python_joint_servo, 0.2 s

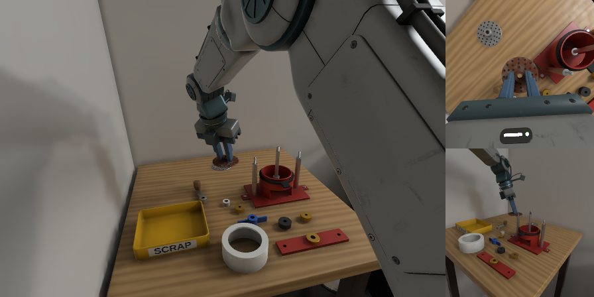R joints -8 40 0 77 -19 52 60, 712 33 117, 25 -23 -94, -66 -75 1, 21. Torso joints 454. Camera 123 159 407, 90 -18 -41, -22 -98 -4
arm.servo_j([-0.140, 0.697, 0.000, 1.339, -0.340, 0.911, 1.041])
arm.gripper.move(0.021)
torso.move(0.454)

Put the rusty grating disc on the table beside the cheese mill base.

arm.servo_j([-0.218, 0.802, -0.074, 1.293, -0.325, 0.913, 1.272])
arm.gripper.move(0.011)
